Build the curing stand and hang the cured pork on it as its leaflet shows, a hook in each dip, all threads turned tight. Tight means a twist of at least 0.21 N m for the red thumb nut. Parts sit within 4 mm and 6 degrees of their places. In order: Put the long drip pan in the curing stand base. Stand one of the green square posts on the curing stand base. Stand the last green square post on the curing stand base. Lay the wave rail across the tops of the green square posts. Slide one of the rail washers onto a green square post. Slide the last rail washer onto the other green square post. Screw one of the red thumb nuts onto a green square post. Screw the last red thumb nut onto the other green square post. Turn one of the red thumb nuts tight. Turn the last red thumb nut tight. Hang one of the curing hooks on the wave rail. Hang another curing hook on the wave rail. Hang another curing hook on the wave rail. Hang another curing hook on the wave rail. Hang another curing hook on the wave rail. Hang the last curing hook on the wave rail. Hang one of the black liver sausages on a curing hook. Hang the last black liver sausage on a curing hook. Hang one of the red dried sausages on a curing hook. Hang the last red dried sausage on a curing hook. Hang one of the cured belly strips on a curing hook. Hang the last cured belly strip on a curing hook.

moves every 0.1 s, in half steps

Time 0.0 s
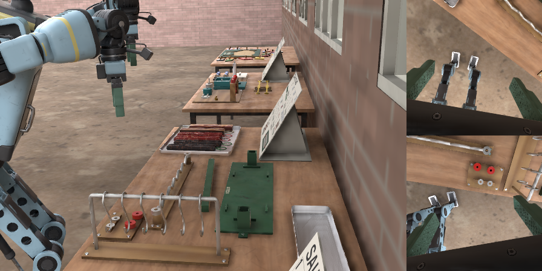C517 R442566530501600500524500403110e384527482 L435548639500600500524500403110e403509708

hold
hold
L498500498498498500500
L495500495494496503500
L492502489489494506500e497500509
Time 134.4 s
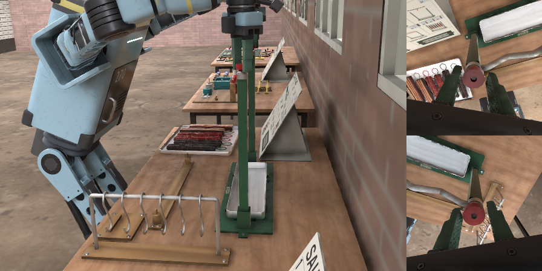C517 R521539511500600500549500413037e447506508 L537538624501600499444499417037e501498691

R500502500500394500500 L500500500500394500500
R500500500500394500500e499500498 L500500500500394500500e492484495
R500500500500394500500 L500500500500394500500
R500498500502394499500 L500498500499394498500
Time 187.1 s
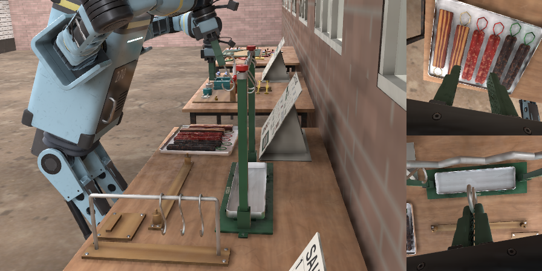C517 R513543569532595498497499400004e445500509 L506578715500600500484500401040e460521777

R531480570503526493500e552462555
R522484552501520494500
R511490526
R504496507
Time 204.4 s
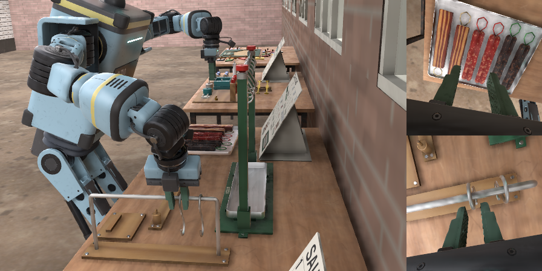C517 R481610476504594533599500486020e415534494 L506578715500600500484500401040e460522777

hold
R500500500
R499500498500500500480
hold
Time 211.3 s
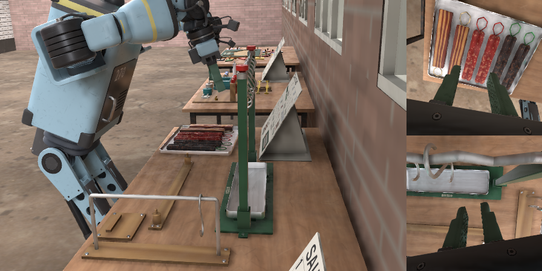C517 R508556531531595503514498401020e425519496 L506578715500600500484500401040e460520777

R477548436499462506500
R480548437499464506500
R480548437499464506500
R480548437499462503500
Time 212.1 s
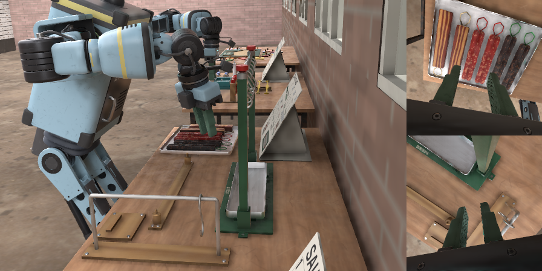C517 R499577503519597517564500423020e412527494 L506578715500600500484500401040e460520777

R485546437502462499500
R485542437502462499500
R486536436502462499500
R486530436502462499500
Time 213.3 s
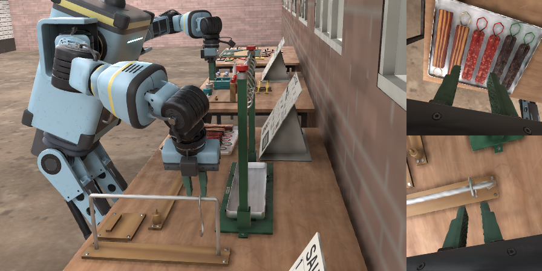C517 R492600471505594534599500485020e427533496 L506578715500600500484500401040e460522777

R500520504
hold
R500500500
hold
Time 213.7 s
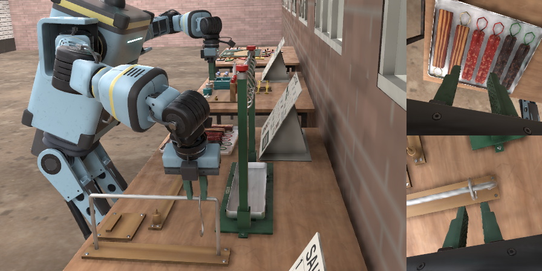C517 R492602471505594534599500485020e427533497 L506578715500600500484500401040e460522777

R500512504
R502530511500498500500
R502540515
R504542514
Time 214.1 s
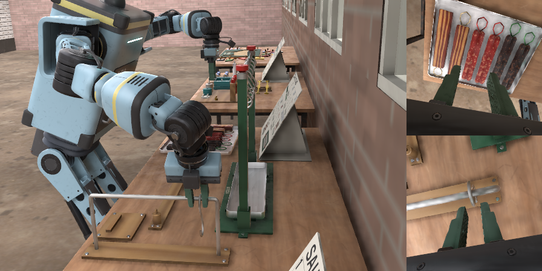C517 R492608474505594534599500486020e428535497 L506578715500600500484500401040e460522777

R502530511
R500514504
hold
R500500500
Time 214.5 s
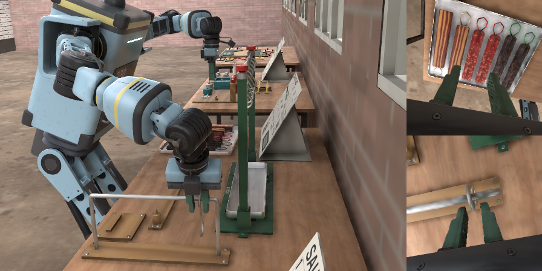C517 R492611475505594534599500486020e428537497 L506578715500600500484500401040e460522777

R500500500498500501480
hold
R500500500500500500500
hold
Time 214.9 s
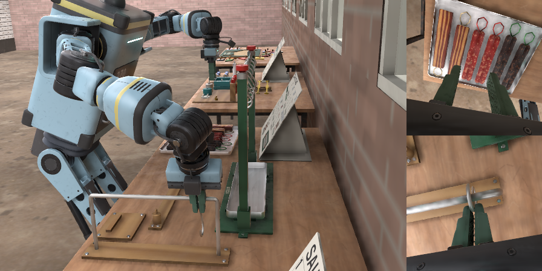C517 R492611475504594533599500486004e428537497 L506578715500600500484500401040e460522777

R499490498
R500474496
R499458487
R498448478
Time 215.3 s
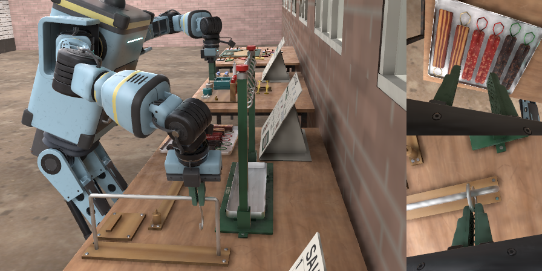C517 R492605473504594533599500486004e427535497 L506578715500600500484500401040e460522777

R495446468
R494448464500502500500e514482503
R496462470e515484505
R498482485
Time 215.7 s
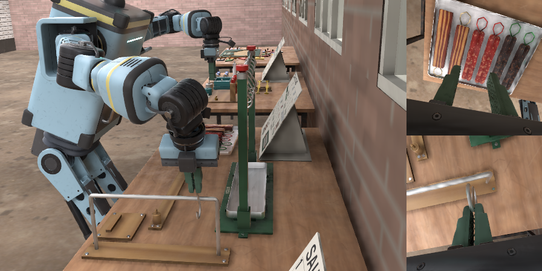C517 R491595466505594533599500485004e430532497 L506577715500600500484500401040e460521777

hold
hold
hold
R491492494498510501500
R484484486495520503500
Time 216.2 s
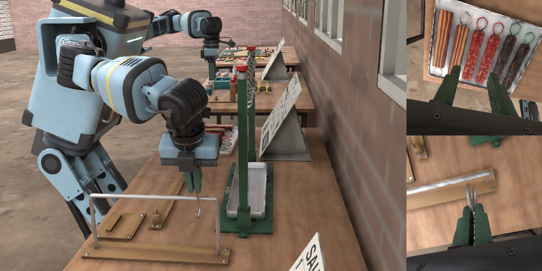C517 R490595466505594533598501482004e429531497 L506578715500600500484500401040e460521777

R476486484495528503500
R472490489495534503500
R475488497495536503500
R481482507495536503500
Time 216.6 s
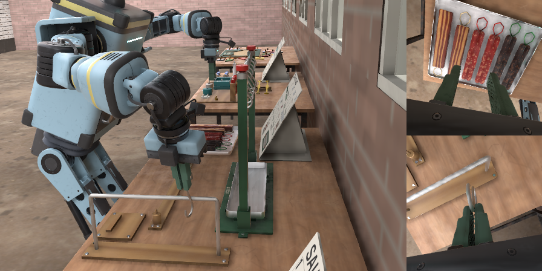C517 R485592463510596527591502459004e418530494 L506578715500600500484500401040e460521777

R489472521497538502500
R498462534497538502500
R506452548498538501500
R512444558498538501500
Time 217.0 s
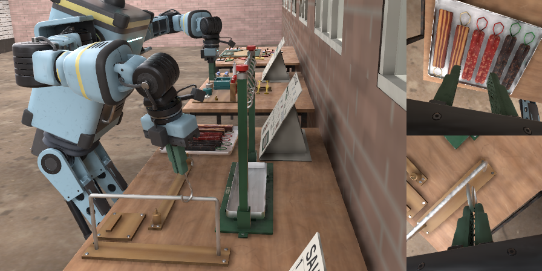C517 R484584470516597520576501435004e406529494 L506578715500600500484500401040e460521777

R520436567498538501500
R523434572498536501500
R524436574500538500500
R525438576501538497500
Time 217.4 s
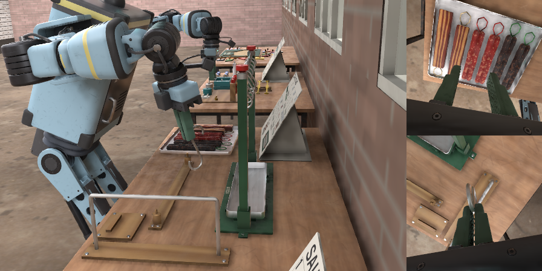C517 R489570485521597513555499416004e403528494 L506578715500600500484500401040e460521777

R527440575501538497500
R530440576501538497500
R532442574501538497500
R533446576502536496500e539480502
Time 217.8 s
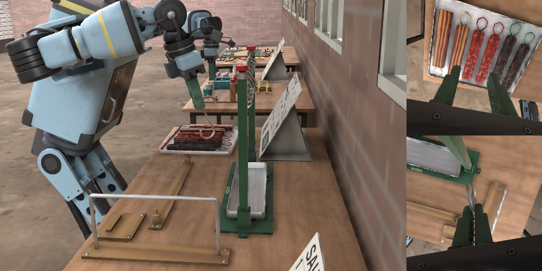C517 R496557501526596505529497404004e408525494 L506578715500600500484500401040e460521777

R533450576502538496500e541474505 Le501496502
R535450577501538494500e548472506
R536454574503536493500e553472510 Le501502502
R535456572503534493500e556472515
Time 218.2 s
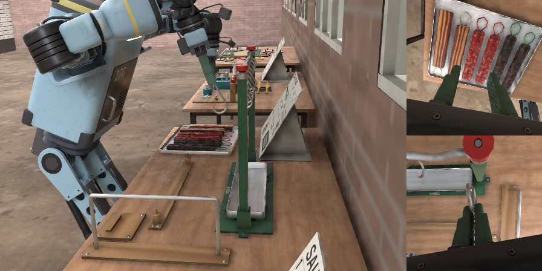C517 R503547516531595499505498400004e418519495 L506578715500600500484500401040e460521777

R530464561503530493500e546472514
R523474545501522494500
R512484523502512496500
hold
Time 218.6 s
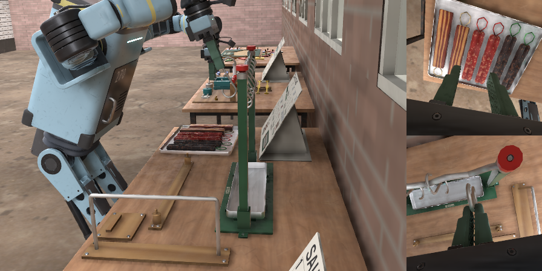C517 R509540528534594494486499401004e426515497 L506577715500600500484500401040e460522777

hold
hold
hold
R515508498
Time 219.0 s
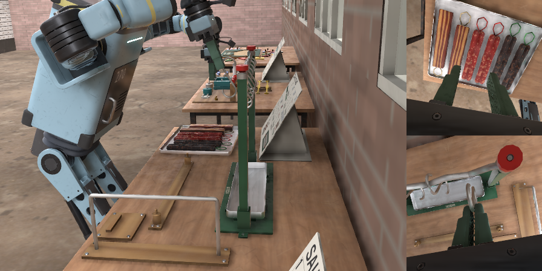C517 R509540528535594495485500401004e426515497 L506578715500600500484500401040e460522777

R528516497
R535522495500498500500
R532524495
R524528497
